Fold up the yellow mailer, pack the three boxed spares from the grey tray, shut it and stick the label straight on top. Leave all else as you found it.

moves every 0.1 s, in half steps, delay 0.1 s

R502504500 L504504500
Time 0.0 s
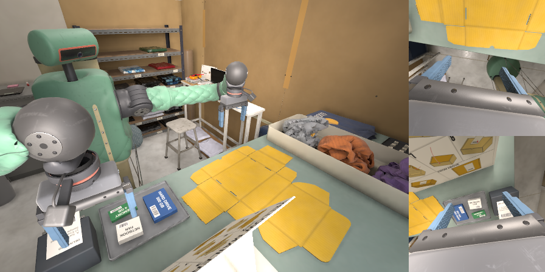C531 R449585306500600500414500449110e330551287 L530596440500600500414500449110e530597553

R502500498 L504502498
R504494498e482492498 L502496498e504486496
R504486498e482482498 L502486498e502476496
R502480500e480474496 L502478500e502468496
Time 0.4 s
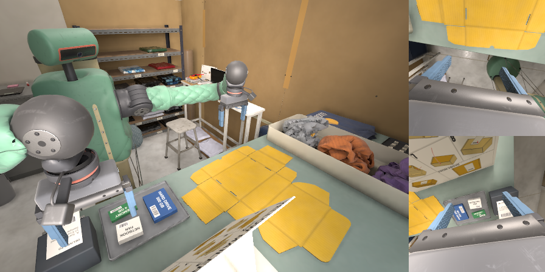C531 R449584306500600500414500449110e330550287 L530595440500600500414500449110e530597553

R502472500e480466496 L502472500e502462496
R504464500e482460498 L504466500e502454496
R504456498e482456498 L504458498e505450494
R504450498e482452498 L504452498e507446493
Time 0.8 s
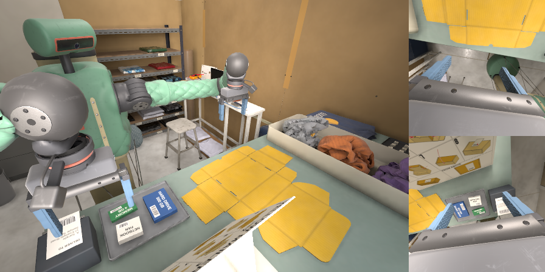C531 R449576307500600500414500449110e330543287 L530587441500600500414500449110e529590553

R502450498e480450498 L502450498e505446492
R502456498e480454498 L502456500e505448494
R502460498e480456498 L502458498e504450496
R504462500e480458498 L504462498e504452496
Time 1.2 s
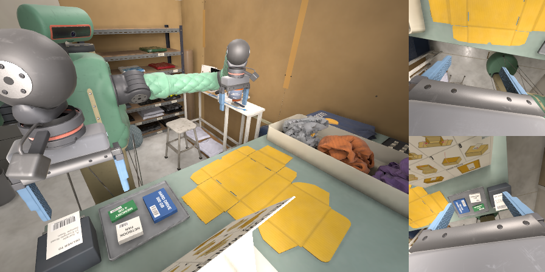C531 R449565306500600500414500449110e330532287 L530576440500600500414500449110e530580553

R504464500e480460498 L504464498e502454496
R504466498e480462496 L504468500e502456496
R502464498e478460496 L502466500e502454496
R502460498e478456498 L502460498e502450496
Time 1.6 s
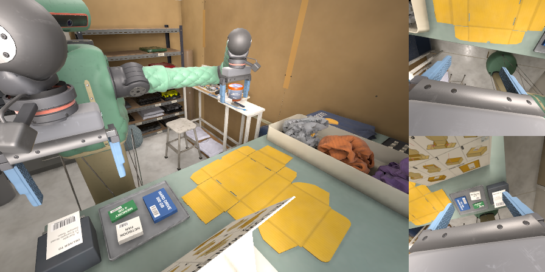C531 R449556306500600500414500449110e330524287 L530567440500600500414500449110e530571553

R502462500e478458498 L502462498e504452496
R504464498e480462498 L504464498e504456496
R504466498e480464498 L504466498e505458494
R504468498e478464496 L504470500e502460496
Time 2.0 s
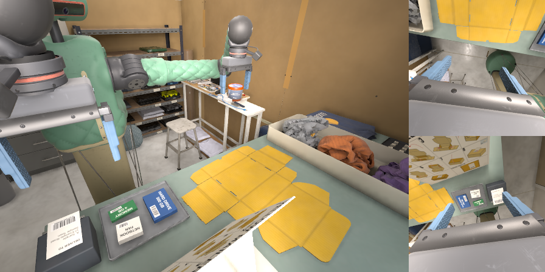C531 R449547306500600500414500449110e330515287 L530558440500600500414500449110e530562553

R504464498e478460496 L504466500e502454496
R504460500e478456498 L504460498e502450496
R502462500e478458498 L502462498e505450494
R502468498e478464498 L502468500e502458496
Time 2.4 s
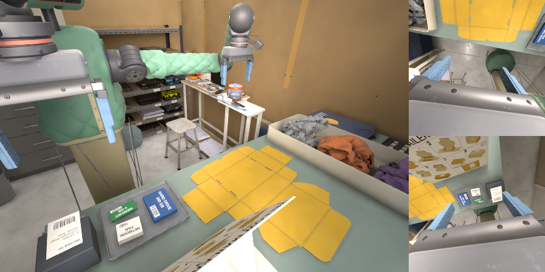C531 R449538307500600500414500449110e330506287 L530550440500600500414500449110e530553553

R504466498e478464496 L504466498e502458496
R504466498e478460496 L504466498e502454496
R504462498e478456498 L504462498e502450496
R504460498e478458498 L504462500e504452496
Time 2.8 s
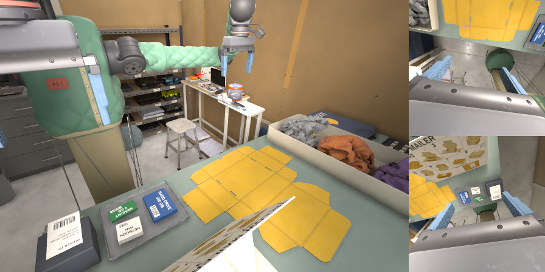C531 R449530306500600500414500449110e330498287 L530541440500600500414500449110e530545553

R504464500e478464498 L504466500e505458494
R504470498e476466496 L504470498e505460494
R504468498e476462496 L502468498e502456496
R504462498e476456496 L502462498e502450496
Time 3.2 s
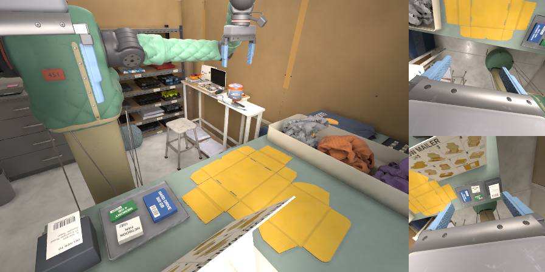C531 R449522306500600500414500449110e330489287 L530533440500600500414500449110e530536553

R502460498e476456498 L504462498e502450496
R502466498e476462498 L504466498e502454496
R504474500e476466496 L504474498e502460498
R506482501e476472496 L504482498e500466498
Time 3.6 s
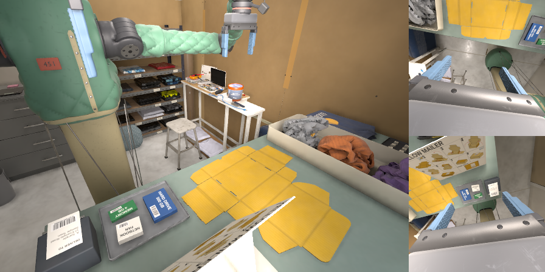C531 R449513306500600500414500449110e330480287 L530524440500600500414500449110e530527553

R504490498e476484496 L504490498e502478498
hold
hold
hold
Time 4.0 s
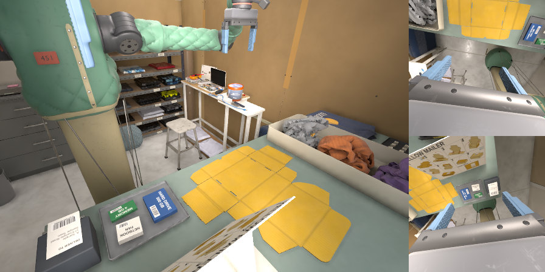C531 R449511307500600500414500449110e330476287 L530522440500600500414500449110e529523553

B496504501
B488513505
B477524508
B469531511
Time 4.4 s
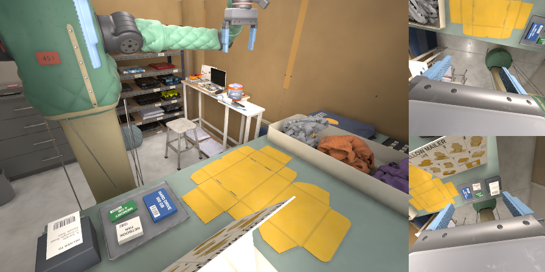C531 R451512310501600501415501448110e333476290 L531522445501600501415501448110e530524558

B466533513
B470529512
B478522509
L494496479 B488512505
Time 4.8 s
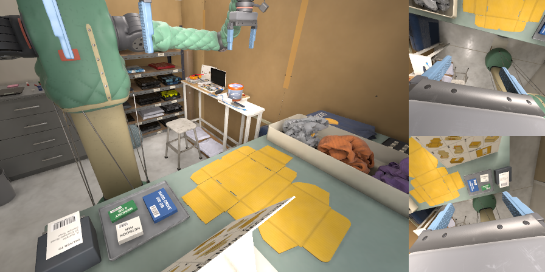C531 R463510338500600499416499445110e345475307 L538523474500600499416499445110e529527583

hold
hold
hold
hold
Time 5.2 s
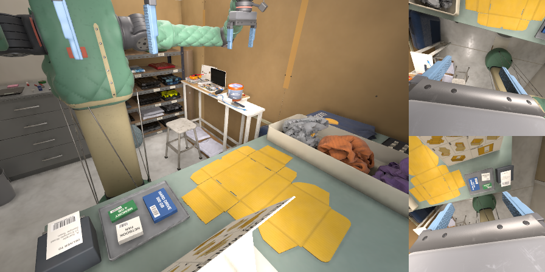C531 R462512334500600501417500445110e343478310 L537522472500600501417501445110e534519584

hold
hold
hold
hold
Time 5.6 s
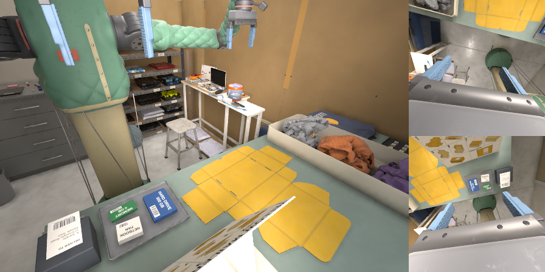C531 R462512334500600500417501445110e346475311 L537522472500600500417500445110e529526588

hold
R494508481 L496500482 B500500500
R495514469 L497506472502500500500
R498514476502500500500 L506518478502496500500
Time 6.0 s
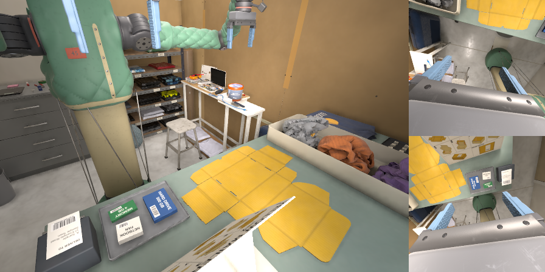C531 R463510340500600499417500444110e346476311 L537523477500600499417500444110e530524588

L520536498500492502500e491526505
L531558513498488504500e487544507
L535574515495486506500e488546503
L533586507497484506500e492542499
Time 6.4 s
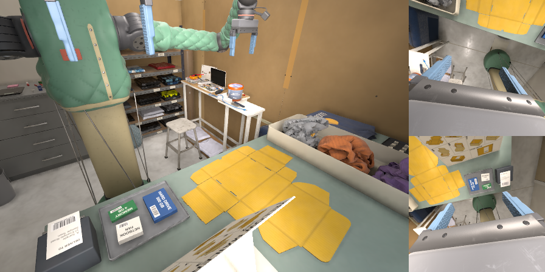C531 R462511336500600500417500445110e345476311 L540531474499600500421499439110e529530588

L529594495499484506500e494544495
R501506488 L522594480500486504500e495544491
L517588473500488504500e493546491
L512584475500490504500e491550491
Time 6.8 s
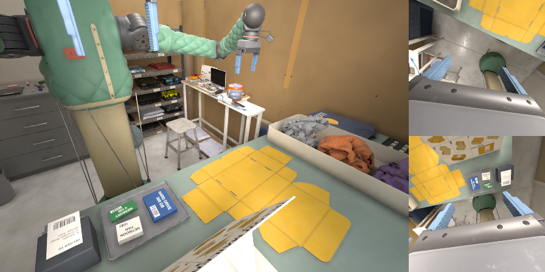C531 R463510338500600499417500444110e345476311 L546550474495600498428495431110e526540589

L509570485500492504500e488550495
L509552495500494502500e490538497
L506528499
L504512498498498500500
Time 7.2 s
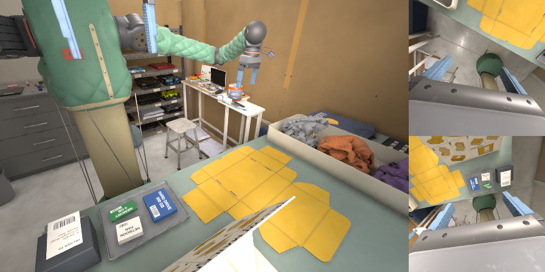C531 R462511337500600500417500444110e345476311 L547563470493600498432493427110e524550587

hold
hold
hold
hold
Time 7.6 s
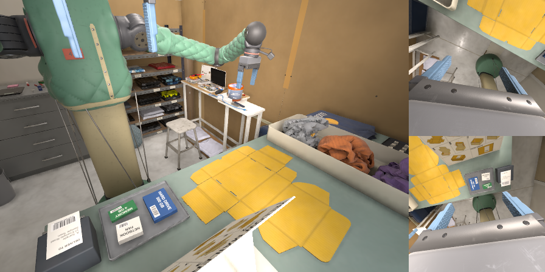C531 R462511337500600500417500444110e345476311 L547563470493600497433493426110e524550587

hold
L506508501
L506508501
L506506499
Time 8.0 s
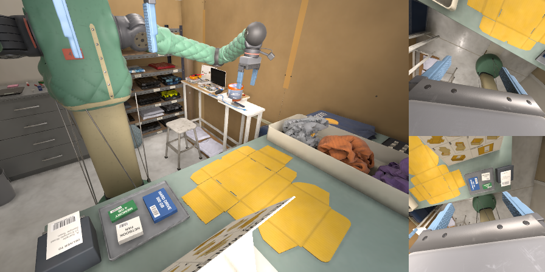C531 R462511337500600500417500444110e345476311 L547564470493600497433493426110e524551587

hold
hold
hold
R512542517500500500489 L513544489502500500480
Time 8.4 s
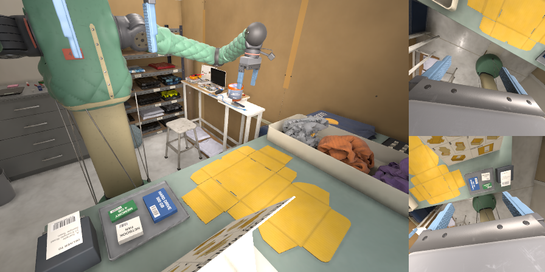C531 R462511337500600500417500444110e345476311 L548564470493600497433493426110e524551587

R520582538500500500479 L524584478502500498460
R526602545e503538492 L531600473502500496500
R524598544500502500487 L533596471500500496460
R522598544 L531596473500500496500
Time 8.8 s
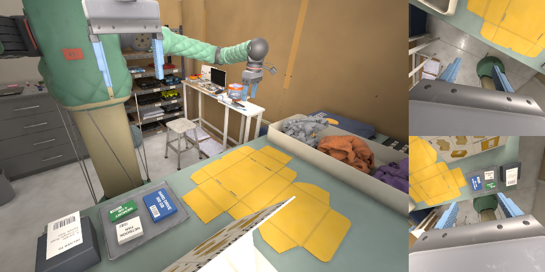C531 R466527345500600499417500445079e349482310 L552580466494600499432495426060e525549586

R520598544500500500490 L529596475500500496479e517474488
R520596544 L527596472500500496500e524464482
R522594544502502500489 L527594472500500496481e529462475
R520588540 L526586476500500496500e527468474
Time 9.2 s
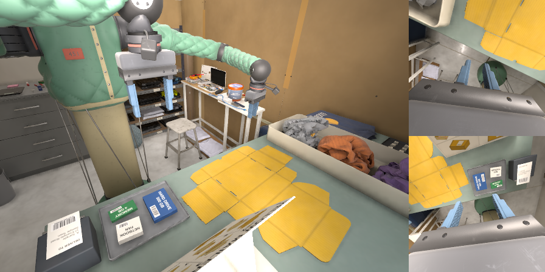C531 R470547355500600499416500445059e355491310 L558600460497600500432498426018e530542583

R519576534 L524576478e516500475
R519576534500500500490 L520578480500500498491e504538478
R518588540 L518590484e494566477
R522594544500500500490 L513598487500500498500e487568485
